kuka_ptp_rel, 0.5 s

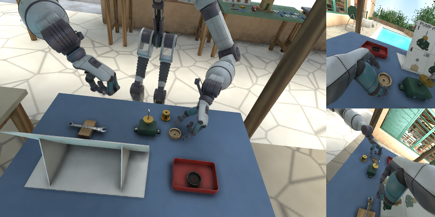R joints 98 34 -84 86 106 -60 -45, 743 -8 201, 1 1 -100, 1 100 1, 0, tips 24 43 133, 27 70 136, 9 55 85. L joints 15 40 -5 109 36 -38 67, 682 324 37, 41 -65 -65, -85 -53 0, 48, tips 21 -11 153, 21 -104 155, 9 -54 92. Torso joints 505. Camera 1274 306 716, -71 -10 -69, -23 97 10

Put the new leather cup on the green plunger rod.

R: GRIP(0.1)
L: PTP_REL {A1 0.50, A2 -1.29, A3 -0.78, A4 -0.85, A5 -1.14, A6 0.30, A7 -0.24}
L: GRIP(44.3)
L: SET_thumb({thumb_x -0.1, thumb_y -2.1, thumb_z 0.0})
L: SET_index({index_x 0.0, index_y 3.0, index_z 0.0})
L: SET_middle({middle_x -1.0, middle_y 0.0, middle_z -0.2})
